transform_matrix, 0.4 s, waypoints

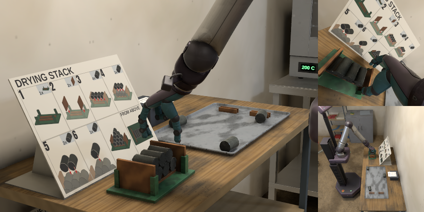R 497 170 112, 0 -13 -99, 100 -3 0, 74, tips 15 2 124, 24 91 125, 7 91 125, -10 40 66, -21 39 59. Base. Camera -154 1231 502, 51 -82 -25, -85 -53 -1
matrix: 0.033 0.999 -0.005 0.497 0.991 -0.034 -0.127 0.170 -0.127 0.000 -0.992 0.112; gripper: 0.074; thumb: 0.015 0.002 0.124; index: 0.024 0.091 0.125; middle: 0.007 0.091 0.125; ring: -0.010 0.040 0.066; little: -0.021 0.039 0.059
base: 0.000 0.000 0.000

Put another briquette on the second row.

matrix: 0.502 0.860 -0.086 0.476 0.860 -0.508 -0.054 0.088 -0.090 -0.047 -0.995 0.112; gripper: 0.075; thumb: 0.015 0.001 0.124; middle: 0.006 0.091 0.125; ring: -0.010 0.040 0.065
